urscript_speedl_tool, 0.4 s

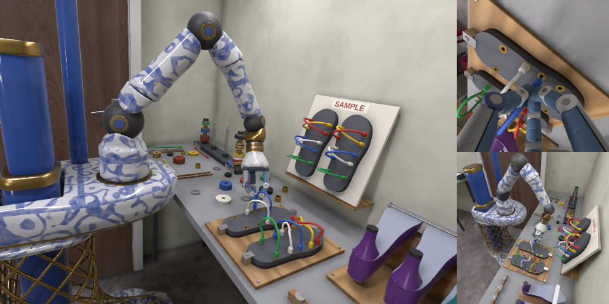R 121 372 735, 7 88 -47, 83 21 51, 0, tips 0 -7 148, 1 2 146, -7 6 148. Base. Camera 451, 3 29 96, 100 -9 0

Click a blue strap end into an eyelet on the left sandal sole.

speedl(in_tool([0.009, 0.008, 0.027, 0.00, 0.00, 0.00]), a=5)
rq_move(147)
set_thumb([0.000, 0.000, 0.000])
set_index([0.000, 0.000, 0.000])
set_middle([0.000, 0.000, 0.000])
set_base([0.000, 0.000, 0.000])
